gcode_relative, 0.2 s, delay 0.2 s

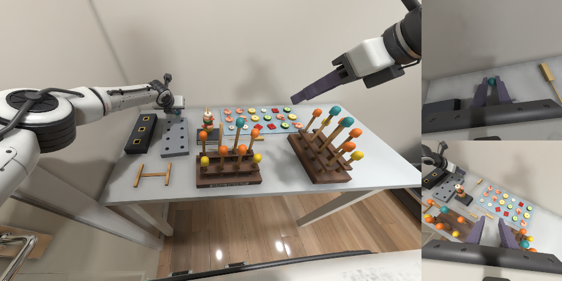R 461 -296 262, 54 19 -82, 33 -95 0, 40. L 778 99 21, 64 -7 -77, -11 -99 0, 23. Camera 149 -9 461, 67 -8 -74, -11 -99 0

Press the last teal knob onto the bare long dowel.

T2 G91 G1 X0.1 Y-0.1 Z28.5 A0.0 B0.0 C0.0 S0.0
